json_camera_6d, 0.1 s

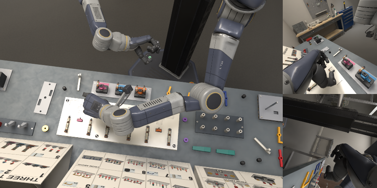R 61 -152 1036, 69 67 27, 62 -74 25, 19, tips 16 23 107, 17 71 108, 6 44 74, -10 40 66, -21 39 60. L -168 28 971, -6 2 100, 90 43 5, 19, tips 17 -23 106, 17 -71 107, 6 -44 74, -10 -40 66, -21 -39 59. Base. Camera 1006, 2 -35 -93
{"right": {"position": [0.061, -0.152, 1.036], "rotation": [-0.369, 0.005, 0.929, 0.624, -0.740, 0.252], "gripper": 0.019, "thumb": [0.016, 0.023, 0.107], "index": [0.017, 0.071, 0.108], "middle": [0.006, 0.044, 0.074], "ring": [-0.010, 0.040, 0.066], "little": [-0.021, 0.039, 0.060]}, "left": {"position": [-0.168, 0.028, 0.971], "rotation": [0.426, -0.904, 0.040, 0.903, 0.427, 0.047], "gripper": 0.019, "thumb": [0.017, -0.023, 0.106], "index": [0.017, -0.071, 0.107], "middle": [0.006, -0.044, 0.074], "ring": [-0.010, -0.040, 0.066], "little": [-0.021, -0.039, 0.059]}, "base": [0.000, 0.000, 0.000]}

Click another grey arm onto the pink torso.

{"right": {"position": [0.061, -0.152, 1.036], "rotation": [-0.370, 0.005, 0.929, 0.624, -0.740, 0.253], "gripper": 0.019, "thumb": [0.016, 0.024, 0.107], "index": [0.017, 0.071, 0.108], "middle": [0.006, 0.044, 0.073], "ring": [-0.010, 0.041, 0.065], "little": [-0.021, 0.039, 0.060]}, "left": {"position": [-0.181, 0.035, 0.983], "rotation": [0.303, -0.952, -0.041, 0.953, 0.302, 0.022], "gripper": 0.019, "thumb": [0.018, -0.023, 0.107], "index": [0.018, -0.070, 0.108], "middle": [0.006, -0.044, 0.074], "ring": [-0.010, -0.040, 0.066], "little": [-0.021, -0.039, 0.059]}, "base": [0.000, 0.000, 0.000]}
